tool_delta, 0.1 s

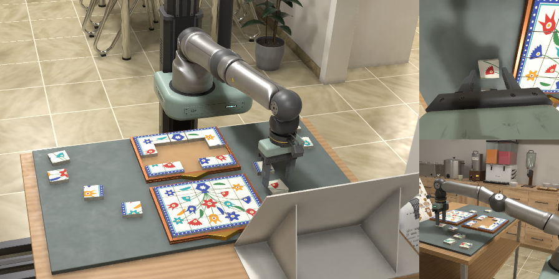R 225 1023 1422, 0 100 -1, -91 0 -40, 58. Base. Camera 1069, 2 54 84, 100 -5 0

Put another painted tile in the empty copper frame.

R501501511
